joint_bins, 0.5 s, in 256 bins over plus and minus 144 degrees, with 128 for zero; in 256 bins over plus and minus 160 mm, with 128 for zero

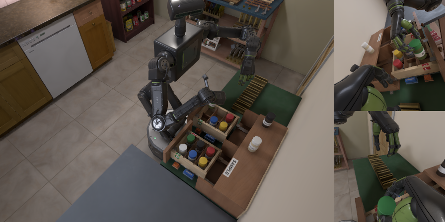R joints 36 39 -23 125 84 -87 24, 353 -89 219, -36 34 -87, 70 72 0, 35, tips 16 19 124, 24 69 126, 6 70 125, -10 43 55, -22 42 50. L joints 75 47 -58 117 88 -75 3, 419 94 264, 0 -1 -100, -43 90 -1, 49, tips 15 -15 124, 24 -79 125, 6 -79 125, -10 -40 66, -22 -39 59. Torso joints 454. Base. Camera 662 -938 1213, -38 48 -79, 79 61 -1

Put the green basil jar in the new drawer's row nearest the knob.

121 129 128 129 124 133 123 56 128 128 128 128 128 128 128 128 128 128 128 128 128 128 128 128 128 128 128 128 128 128 129 128 128 128 128 128 128 128 128 128 128 128 128 128 128 128 128 128 128 128
